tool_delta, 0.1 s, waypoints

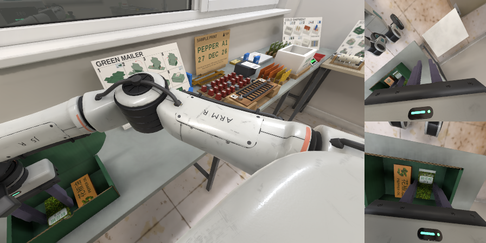R -349 456 138, 0 100 0, -75 0 -66, 51. L -491 323 -18, 1 100 0, -98 1 -19, 24. Base. Head -38 42. Camera 475, 0 67 74, 100 0 0

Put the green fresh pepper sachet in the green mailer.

R501501501500500500513 L500500500500500499500 B500500500
